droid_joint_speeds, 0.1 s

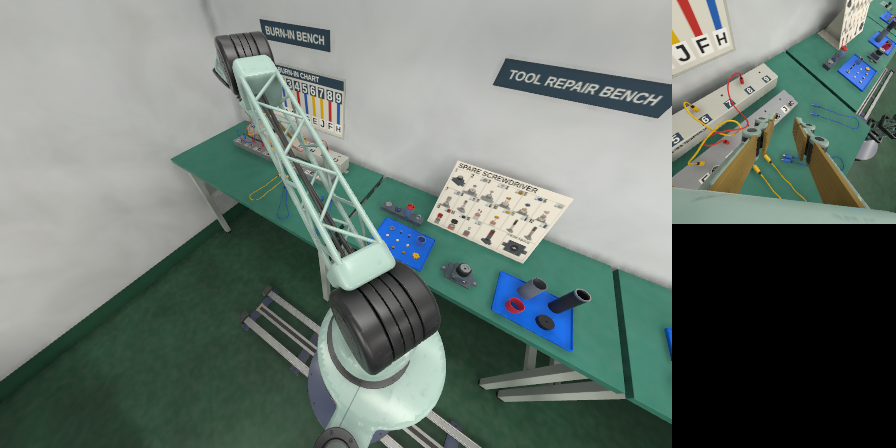R joints 26 67 45 -29 92 -61, 805 -567 1055, -54 -27 -80, -60 79 13, 38. Torso joints 224. Base. Camera 23 147 1648, 36 -52 -78, -82 -57 0

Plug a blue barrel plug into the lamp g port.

[-0.18, -0.07, 0.39, -0.41, -0.22, 0.04, 0.79, 0.000, 0.000, 0.000, 0.00]
